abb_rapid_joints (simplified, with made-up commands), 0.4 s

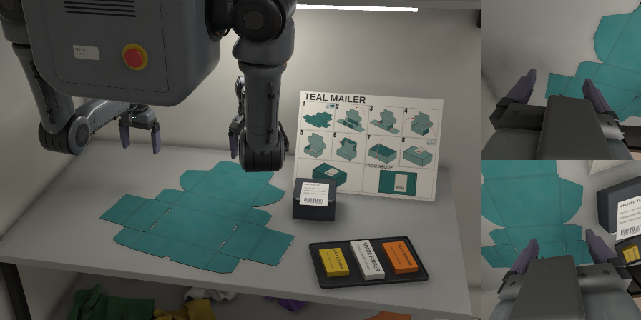R joints 8 -3 -19 84 -9 -93 28, 455 -85 160, 0 0 -100, 0 -100 0, 94. L joints 3 2 -1 89 5 -92 -8, 451 265 145, 0 3 -100, -6 -100 -3, 94. Torso joints 668. Base. Camera -949 -537 994, 82 28 -50, 31 -95 -3
T_ROB_R: MoveAbsJ [8.3,-3.4,-19.0,84.2,-8.8,-93.2,28.1], v10, fine, tool0;
T_ROB_R: g_MoveTo 94.0;
T_ROB_L: MoveAbsJ [3.2,1.6,-0.5,88.6,4.9,-91.9,-7.9], v10, fine, tool0;
T_ROB_L: g_MoveTo 94.0;
Set_torso [667.8];
Set_base [0.0,0.0,0.0];

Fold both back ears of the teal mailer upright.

T_ROB_R: MoveAbsJ [8.3,-3.4,-19.0,84.3,-8.8,-93.3,28.1], v10, fine, tool0;
T_ROB_L: MoveAbsJ [0.3,1.5,-2.4,85.2,-14.8,-85.4,10.1], v200, fine, tool0;
Set_base [-0.2,-0.1,0.0];
